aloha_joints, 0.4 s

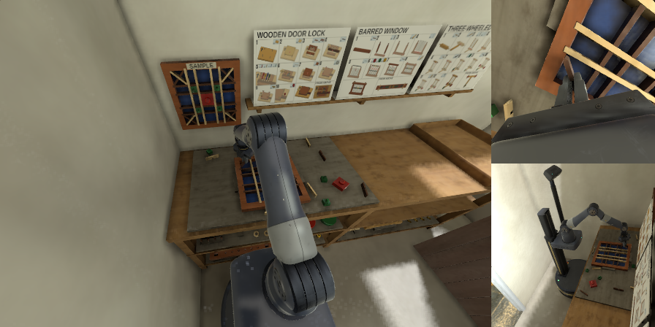R joints -7 62 58 -6 55 54, 659 49 77, 9 -8 -99, -70 -71 -1, 7. Torso joints 545. Base. Head -8 48. Camera 20 142 769, 66 -10 -74, -15 -99 0
[-0.114, 1.084, 1.021, -0.107, 0.959, 0.948, 0.07, 0.545, 0.000, 0.000, 0.000, -0.148, 0.836]

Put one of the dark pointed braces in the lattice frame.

[-0.115, 1.100, 1.013, -0.113, 0.954, 0.952, 0.00, 0.545, 0.000, 0.000, 0.000, -0.148, 0.836]
